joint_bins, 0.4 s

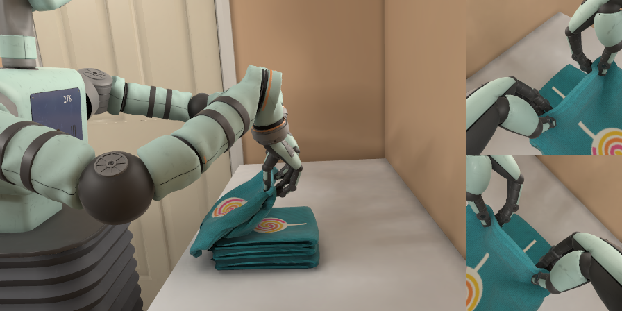R joints 69 31 -40 85 101 -114 90, 535 -47 153, -45 19 -87, 89 15 -43, 2, tips 12 32 104, 17 46 104, 4 48 105. L joints 71 37 -46 85 105 -99 78, 539 55 154, -46 -24 -86, -88 26 40, 2, tips 11 -34 103, 18 -48 104, 4 -50 105. Torso joints 237. Base. Camera 548 -752 391, -11 97 -23, 99 9 -9

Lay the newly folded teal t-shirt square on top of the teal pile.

130 119 130 99 125 134 107 0 128 128 128 128 128 128 128 128 128 131 116 127 98 130 128 111 0 128 128 128 128 128 128 128 128 128 128 128 128 128
